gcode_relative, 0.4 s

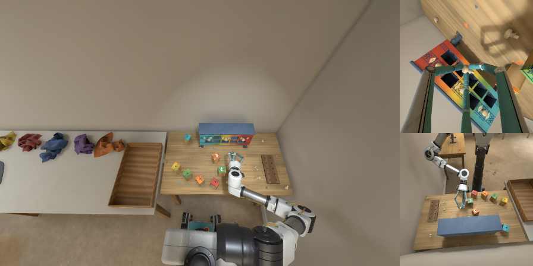R 578 -223 948, 82 -13 -56, -7 94 -33, 15, tips 0 -14 199, 12 6 199, -12 6 199. Base. Camera 43 -6 2040, 54 5 -84, 8 -100 -1

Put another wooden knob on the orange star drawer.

G91 G1 X3.3 Y89.6 Z-6.5 A-32.4 B14.6 C1.2 S0.5
M100 (thumb) 0.0 -2.3 0.3
M100 (index) 2.9 1.7 1.0
M100 (middle) -4.7 2.8 1.9
